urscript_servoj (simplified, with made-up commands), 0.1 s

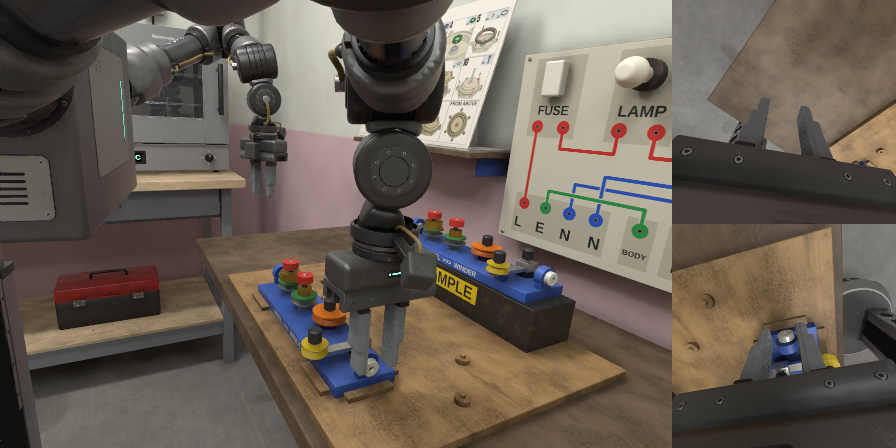R joints 110 48 -119 123 -72 3 62, 437 -329 62, 0 -1 -100, -98 -17 0, 28. L joints 126 42 -124 137 -66 12 -141, 390 283 135, 0 0 -100, 63 -77 0, 33. Torso joints 718. Camera 271 -692 316, 29 92 -26, 96 -29 5
right: servoj([1.9126, 0.8391, -2.0733, 2.1499, -1.2531, 0.0552, 1.0875])
right: rq_move(189)
left: servoj([2.2044, 0.7328, -2.1627, 2.3879, -1.1457, 0.2155, -2.4654])
left: rq_move(177)
set_torso([0.718])

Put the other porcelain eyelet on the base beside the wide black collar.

right: servoj([1.9900, 0.8367, -2.0716, 2.1664, -1.2753, 0.1256, 1.1032])
right: rq_move(96)
left: servoj([2.2034, 0.7337, -2.1633, 2.3885, -1.1456, 0.2137, -2.4658])
